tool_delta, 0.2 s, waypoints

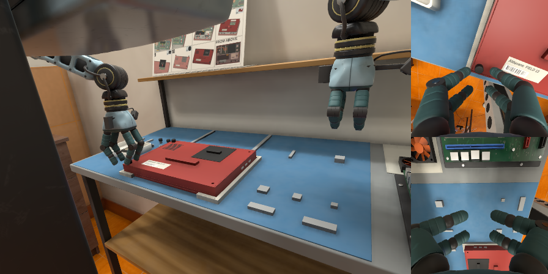R 258 144 410, 0 100 0, -57 0 -82, 30, tips 19 -23 109, 19 23 109, -19 23 109, -19 -23 109. L -254 216 577, -3 99 -10, 97 0 -25, 31, tips 19 25 131, 19 -22 132, -19 -19 131, -19 19 131. Base. Camera 1073, -3 30 95, 99 11 0

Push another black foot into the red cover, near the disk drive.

R500501500500500500500t500501499i500500500m500500500r500500499 L509498486500500502496t500496500i500501500m500499500r500501500 B500500500
